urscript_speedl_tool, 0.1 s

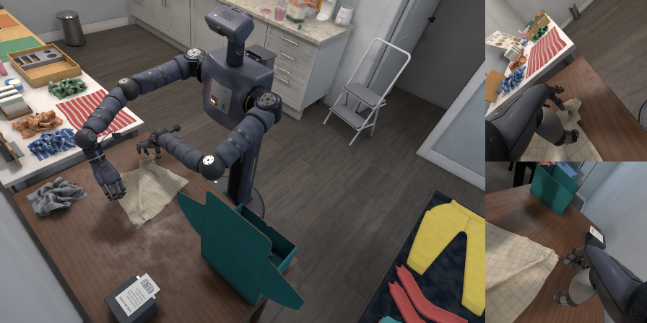R -393 926 714, 0 100 1, 71 0 -70, 60, tips 15 9 124, 21 84 125, 4 84 126, -13 84 121, -28 87 109. L -321 1005 992, 0 100 0, 76 0 -64, 70, tips 15 -9 124, 22 -116 120, 4 -73 125, -13 -118 118, -27 -89 109. Base. Camera 1057, 8 71 70, 99 -11 0

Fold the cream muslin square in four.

speedl(in_tool([0.042, -0.035, 0.090, 0.03, 0.08, 0.17]), a=5) # right
rq_move(95) # right
set_thumb([0.000, 0.000, 0.000]) # right
set_index([0.000, 0.000, 0.000]) # right
set_middle([0.000, 0.000, 0.000]) # right
set_ring([0.000, 0.000, 0.000]) # right
set_little([0.000, 0.000, 0.000]) # right
speedl(in_tool([-0.028, 0.057, -0.001, 0.02, 0.09, -0.26]), a=5) # left
rq_move(84) # left
set_thumb([0.000, 0.000, 0.000]) # left
set_index([0.000, 0.000, 0.000]) # left
set_middle([0.000, 0.000, 0.000]) # left
set_ring([0.000, 0.030, 0.000]) # left
set_little([0.000, 0.000, 0.000]) # left
set_base([0.000, 0.000, 0.00])
